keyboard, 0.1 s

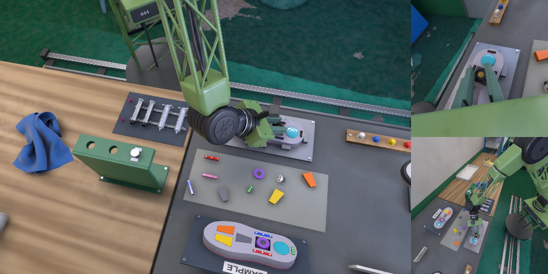R 173 673 354, 76 60 24, 31 0 -95, 23. Base. Camera 723, -5 90 43, 100 5 0

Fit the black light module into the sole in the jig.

> f1 i1 x8
